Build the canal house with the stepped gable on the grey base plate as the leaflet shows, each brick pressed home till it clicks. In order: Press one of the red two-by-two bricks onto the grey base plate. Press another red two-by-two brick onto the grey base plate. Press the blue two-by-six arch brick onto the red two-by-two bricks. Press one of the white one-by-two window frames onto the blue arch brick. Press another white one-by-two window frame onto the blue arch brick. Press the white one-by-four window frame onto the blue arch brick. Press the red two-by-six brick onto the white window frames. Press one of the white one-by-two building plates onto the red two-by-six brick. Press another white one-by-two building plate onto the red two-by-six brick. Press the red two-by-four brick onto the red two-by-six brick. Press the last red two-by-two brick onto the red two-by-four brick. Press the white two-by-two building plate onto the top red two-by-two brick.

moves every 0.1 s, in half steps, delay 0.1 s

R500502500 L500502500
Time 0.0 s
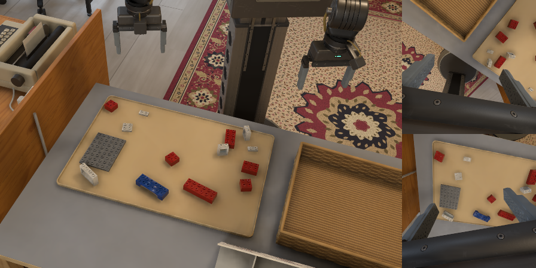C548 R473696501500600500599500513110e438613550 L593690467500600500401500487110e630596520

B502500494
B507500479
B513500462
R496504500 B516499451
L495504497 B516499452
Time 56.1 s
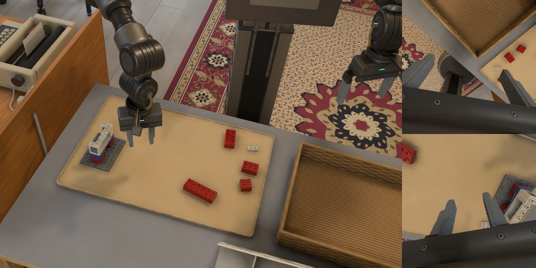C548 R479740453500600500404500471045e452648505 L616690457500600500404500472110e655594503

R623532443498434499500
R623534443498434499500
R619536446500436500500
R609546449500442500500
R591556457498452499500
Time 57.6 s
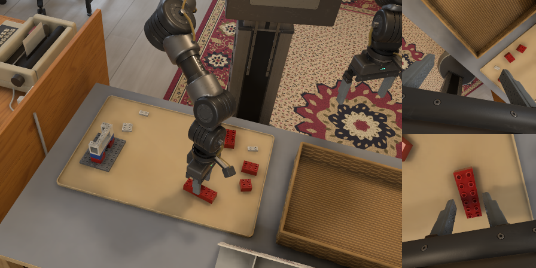C548 R519761434500600500450500413045e494662482 L616690457500600500404500472110e655594503

R500538500
R500530500
R500522500
R500510500500500500500
R500506500
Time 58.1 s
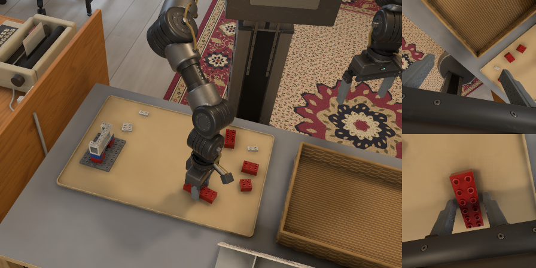C548 R519767434500600500450500413045e495667482 L617690457500600500404500472110e655594503

hold
R500502500500500500473
hold
hold
hold
hold
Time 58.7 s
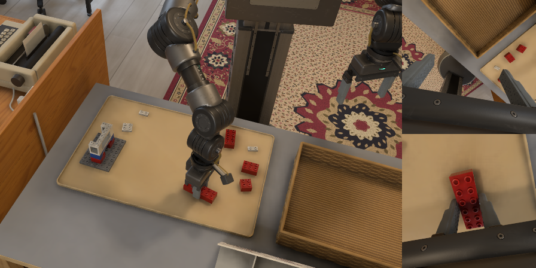C548 R519767434500600500450500413031e495667482 L617690457500600500404500472110e655594503

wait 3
R494484503500502500500
R482466509500510500500
R449454523500528500500
R416456539500544500500
R390462550500556500500
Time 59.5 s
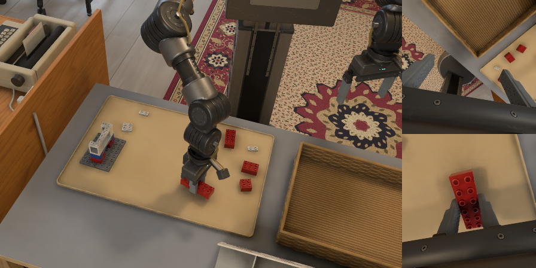C548 R513761437500600500440500420030e483661485 L617690457500600500404500472110e655594503

R381464554501562498500
R377466557503564499500
R382466555502562501500
R382468555502562501500e406474570
R381466557500562500500e412472576
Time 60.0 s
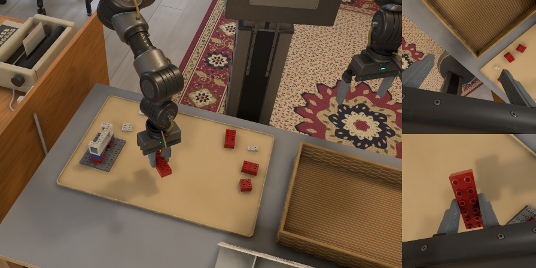C548 R483751451500600500407500462030e455656501 L616690457500600500404500472110e655594503

R381468557500562500500
R380468556500562500500
R386476553500560500500
R398484548502554501500
R424498537502540501500
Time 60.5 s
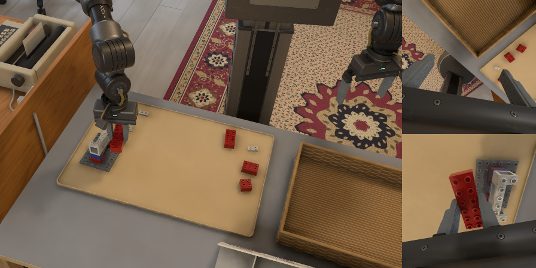C548 R454743465500600499401500515030e437653521 L616690457500600500404500472110e655594503

R453508520500524500500
R479512509500512500500
R495506502
hold
hold
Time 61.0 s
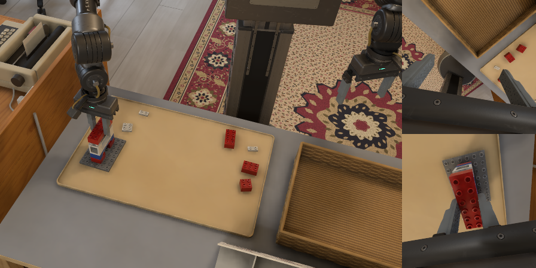C548 R445744468500600500405500530030e435654524 L616690457500600500404500472110e655594503

R500506500
R498510499
R498512499
R500510500
R500514500
R500520500
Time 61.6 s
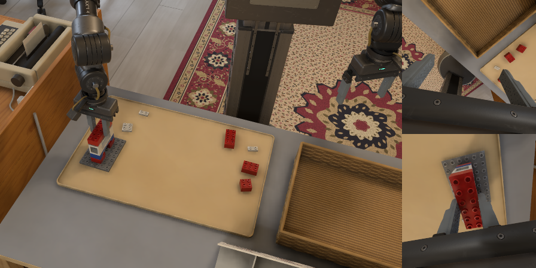C548 R445746468500600500405500530030e435655524 L616690457500600500404500472110e655594503

R497528501
R497534501
R497532501
hold
hold
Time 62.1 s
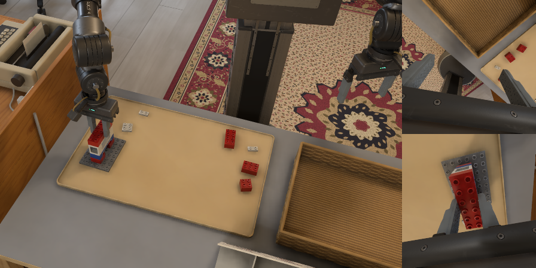C548 R445747468500600499405500530030e435656523 L617690458500600500404499472110e655594503

R497516501
R500504500502500501514
R500502500
hold
R501502503
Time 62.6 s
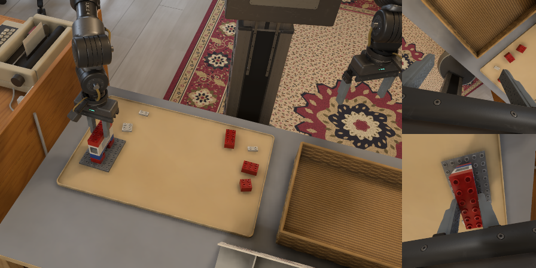C548 R445747468500600500405500530044e435656524 L616690457500600500404500472110e655594503

hold
hold
R500498500
R500484500
R503466504
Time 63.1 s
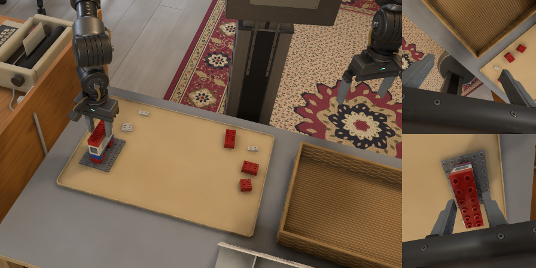C548 R445745468500600500405500530044e435655524 L616690457500600500404500472110e655594503

R513444518e491458520
R528436542e482452538
R547458570e475468552
R559498594e473494556
R562540601
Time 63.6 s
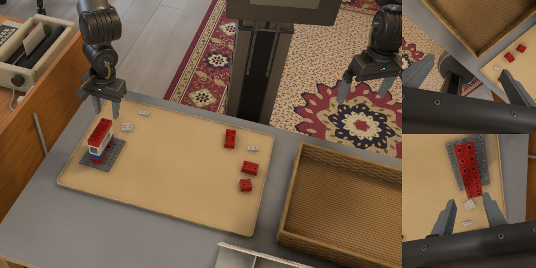C548 R451734478499600500405500530044e432648530 L617690457500600500404500472110e655594503

R560562595
R560576591501498498500
R560578591
R555570584
R547562573
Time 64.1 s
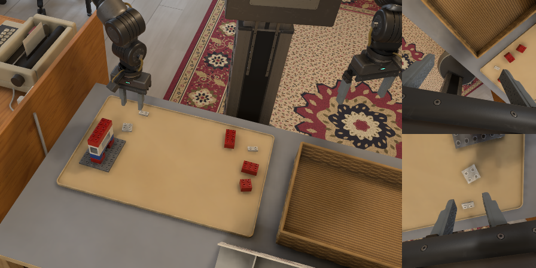C548 R468751503499600500404499529044e427657539 L616690457500600500404500472110e655594503

R535550553
R522538532
R509522514
hold
hold
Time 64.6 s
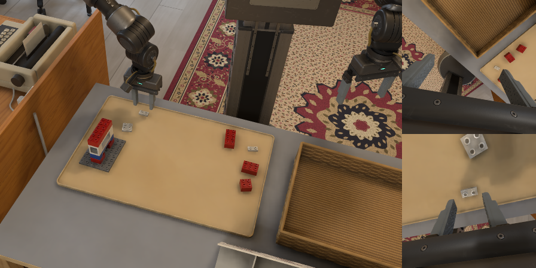C548 R473759511500600500404500529044e427661538 L616690457500600500404500472110e655594503

hold
R500514500
R500526500500498500500
R500538500
R500540500
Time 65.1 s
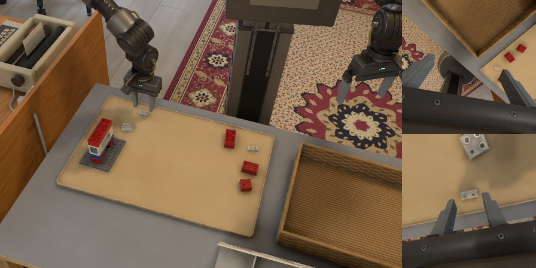C548 R472763511500600500404500528044e428663537 L616690457500600500404500472110e655594503

R500534500
R500524500
hold
hold
hold
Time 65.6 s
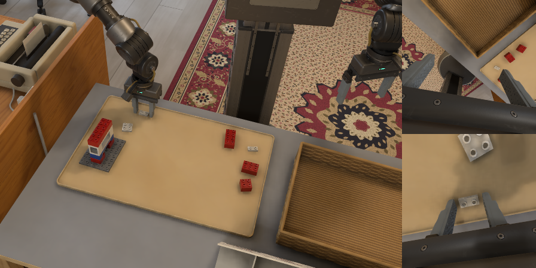C548 R472768511500600500404500528044e428666536 L616690457500600500404500472110e655594503

R500502500500500500474
hold
hold
hold
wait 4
R499486497
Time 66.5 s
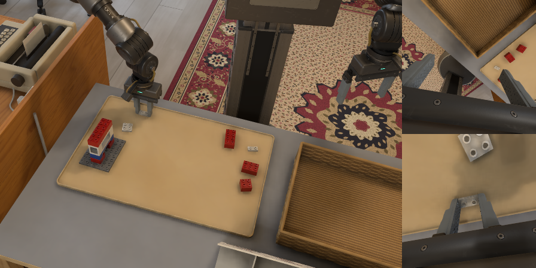C548 R472768511500600500404500528031e428666536 L616690457500600500404500472110e655594503

R493468492
R479448471
R462434448
R447428429
R440430421
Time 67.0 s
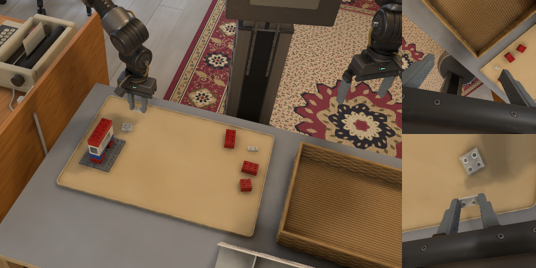C548 R466754502500600500404500528031e427659540 L616690457500600500404500472110e655594503

R439432418500502500500e505456491
R440432416e509460482
R442442417e515464472
R447460429501502503500
R461484445
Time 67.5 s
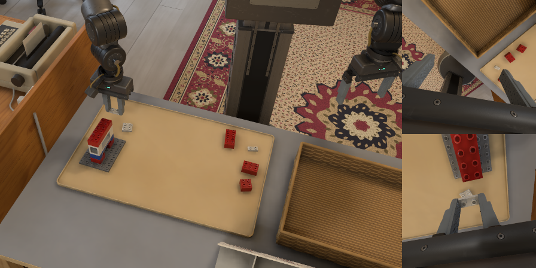C548 R451739482500600500404500529031e429651535 L617690457500600500404500472110e655594503

R476506469
R489514487
R496508495
hold
hold
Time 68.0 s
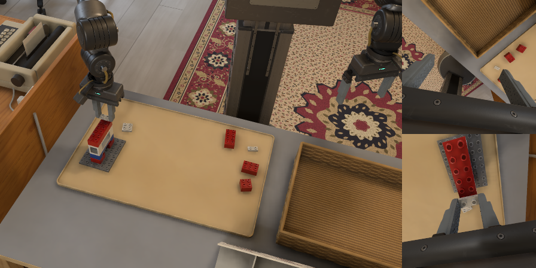C548 R448740478500600500405500530031e431651532 L616690457500600500404500472110e655594503

hold
R500506500
R500510500
R500512500
R500510500
R500512500
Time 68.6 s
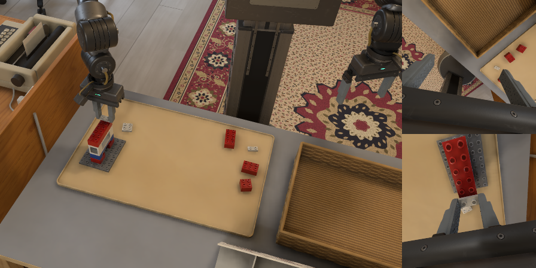C548 R448741478500600500405500530031e431652531 L616690457500600500404500472110e655594503

R500512500
R500514500
R500514500
hold
hold
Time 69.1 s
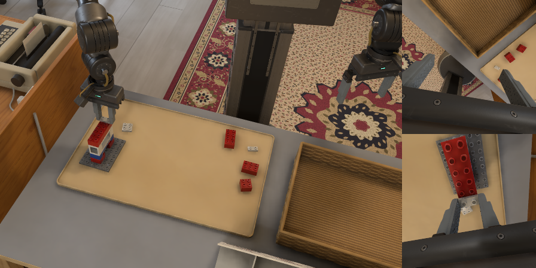C548 R448742478499600500405500530031e431653531 L617690457500600500404500472110e655594503

hold
R500508500
R500502500501500498514
hold
R500500500500500500500
R502500501
R502496501
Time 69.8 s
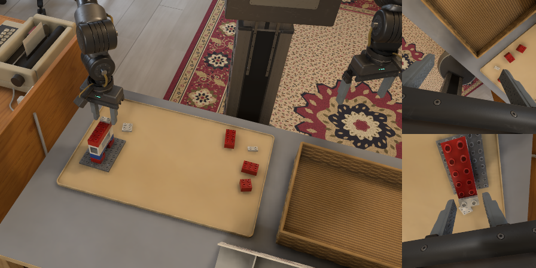C548 R448742478500600500405500530045e431653531 L616690457500600500404500472110e655594503

R502484501
R509468500
R541458499500496500500e508466493
R578460498500494500500e516460479
R609482499500490500500e530468457
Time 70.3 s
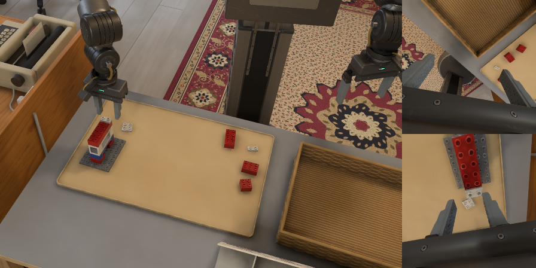C548 R455735478500600500404500528045e432648530 L616690457500600500404500472110e655594503

R623506499500490500500
R627526500500490500500
R625532499501490498500
R629534500501488498500
R629532500501488498500e573504419
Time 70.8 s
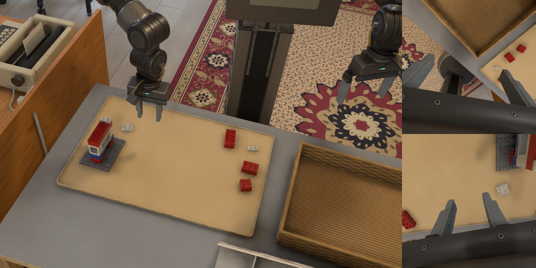C548 R486739477500600500402500519045e444648513 L616690457500600500404500472110e655594503

R629532500500490500500e579504420
R627532500500490500500e590508421
R629534500501490498500e594518425
R628532498501488498500e603516430
R627532500500490500500
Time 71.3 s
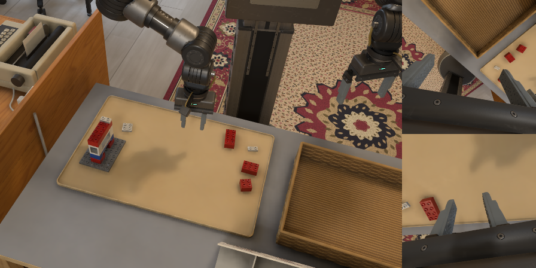C548 R515746477500600500401500511045e462650497 L617690457500600500404500472110e655594503

R629532500498488499500
R627532500498490499500
R627532500499490497500
R618534499500490500500
R604532501500490500500e603520480
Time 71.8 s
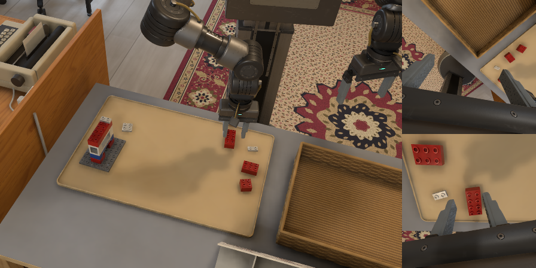C548 R550754477500600500400500501045e496659482 L617690457500600500404500472110e655594503

R577530500e579514488
R547524500498496499500
R522516501
hold
hold
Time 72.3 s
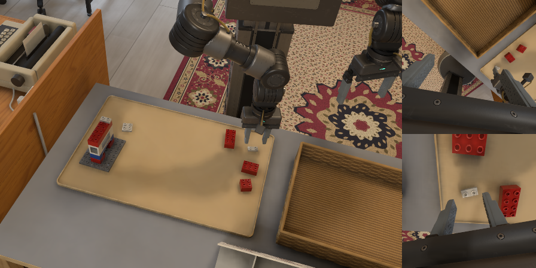C548 R561759477500600500400500497045e508663480 L616690457500600500404500472110e655594503

hold
hold
R500514500
R498526499
R497538501
